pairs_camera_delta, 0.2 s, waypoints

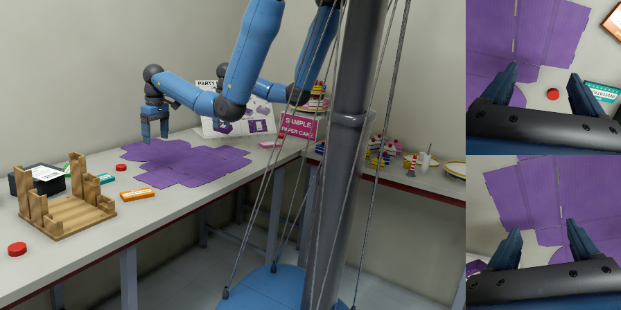R -50 -134 1623, -8 95 31, -58 21 -79, 67. L -278 -63 1352, -5 94 35, -57 26 -78, 76. Camera 559, 6 -94 -34

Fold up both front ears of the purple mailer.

R: position x=+42 y=+35 z=-14 rotation rx=-1.2 ry=+0.1 rz=+1.0 grip=-26 | L: position x=+36 y=+30 z=-13 rotation rx=+1.1 ry=+0.8 rz=-0.6 grip=-34
